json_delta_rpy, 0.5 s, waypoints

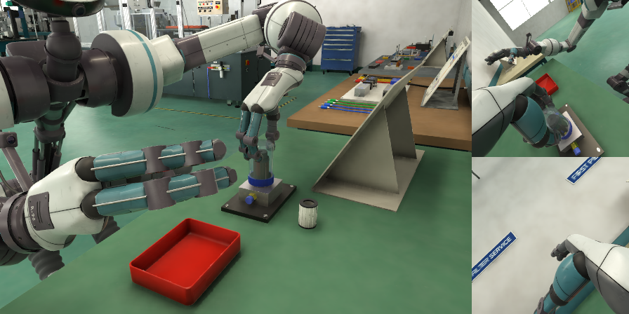R 756 -132 251, 41 91 5, 82 -40 40, 119, tips 21 -13 152, 30 130 154, 6 130 155. L 569 217 128, 0 0 -100, -12 99 0, 50, tips 22 -22 154, 34 -93 155, 9 -92 155. Camera 1020 -345 393, -64 68 -37, 73 68 -2

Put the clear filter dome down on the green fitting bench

{"right": {"position": {"x": -0.6, "y": 0.3, "z": 0.4}, "rotation": {"roll": 0.0, "pitch": 0.0, "yaw": 0.1}}, "left": {"position": {"x": -0.9, "y": -0.1, "z": -0.6}, "rotation": {"roll": 0.1, "pitch": 0.3, "yaw": 25.8}, "grip": 0.27, "thumb": {"thumb_x": 0.3, "thumb_y": -18.0, "thumb_z": -3.6}, "index": {"index_x": -1.1, "index_y": 8.9, "index_z": -1.5}, "middle": {"middle_x": 0.0, "middle_y": 7.4, "middle_z": -3.1}}}
